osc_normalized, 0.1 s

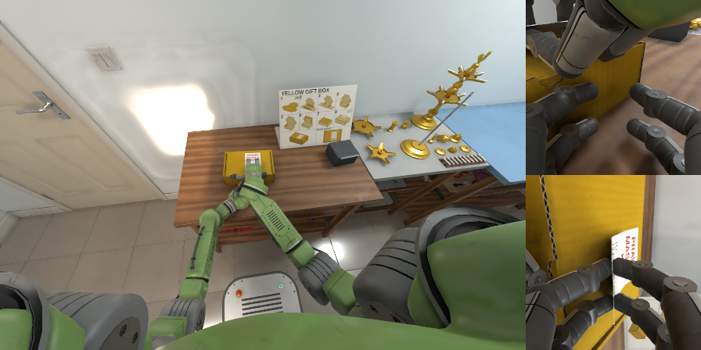R 600 -36 879, 84 -6 -54, 54 -4 84, 0, tips 18 -6 146, 18 6 146, -18 6 146, -18 -6 146. L 532 -41 815, 63 -76 -19, -77 -64 0, 26, tips 18 21 147, 18 -21 146, -18 -21 147, -18 21 147. Base. Head -8 55. Camera 104 -10 1515, 57 -8 -82, -14 -99 0

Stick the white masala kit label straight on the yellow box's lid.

[0.000, 0.000, 0.000, 0.000, 0.000, 0.000, 1.00, 0.000, 0.000, 0.000, 0.000, 0.000, 0.000, 0.000, 0.000, 0.000, 0.000, 0.000, 0.000, 0.000, 0.000, 0.000, 0.000, 0.000, 0.000, 0.58, 0.000, 0.000, 0.000, 0.000, 0.000, 0.000, 0.000, 0.000, 0.000, 0.000, 0.000, 0.000, 0.000, 0.000, 0.000, 0.000, 0.000]
